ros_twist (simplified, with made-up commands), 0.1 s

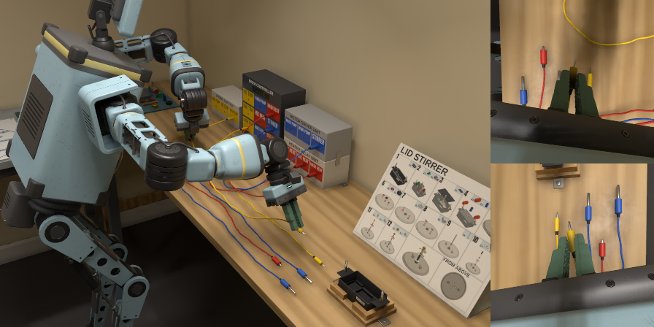R 371 -673 118, 10 -48 -87, -98 -18 -1, 10. L 369 -27 118, 11 48 -87, 98 -21 0, 10. Base. Camera -405 -1685 970, 46 76 -47, 86 -52 0

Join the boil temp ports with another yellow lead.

right_twist: {linear: {x: -0.027, y: 0.009, z: 0.031}, angular: {x: 0.40, y: 0.10, z: 0.56}}
right_gripper: {position: 0.000}
left_twist: {linear: {x: -0.027, y: -0.006, z: 0.033}, angular: {x: -0.41, y: 0.10, z: -0.54}}
left_gripper: {position: 0.000}
cmd_vel: {linear: {x: 0.000, y: 0.000}, angular: {z: 0.00}}
